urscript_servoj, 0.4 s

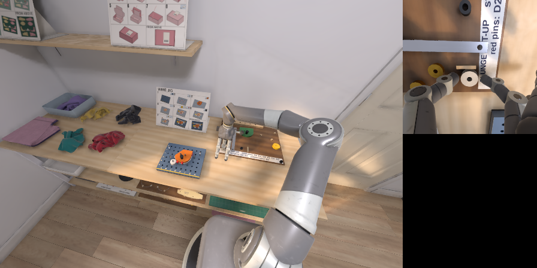R joints 29 63 68 94 -86 81 -145, 630 145 33, 0 0 -100, -100 7 0, 44, tips 0 -34 176, 30 124 157, 0 33 178, -30 125 157. Torso joints 648. Base. Camera 18 174 758, 67 15 -72, 21 -98 0
servoj([0.5049, 1.1004, 1.1870, 1.6429, -1.4995, 1.4184, -2.5252])
rq_move(182)
set_thumb([0.000, -0.034, 0.176])
set_index([0.030, 0.124, 0.157])
set_middle([0.000, 0.033, 0.178])
set_ring([-0.030, 0.125, 0.157])
set_torso([0.648])
set_base([0.000, 0.000, 0.0000])

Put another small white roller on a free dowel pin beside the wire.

servoj([0.5046, 1.1009, 1.1864, 1.6428, -1.5000, 1.4177, -2.5241])
rq_move(204)
set_thumb([0.000, -0.027, 0.176])
set_middle([0.000, 0.025, 0.178])
set_ring([-0.030, 0.124, 0.157])
set_base([0.000, 0.000, 0.0001])
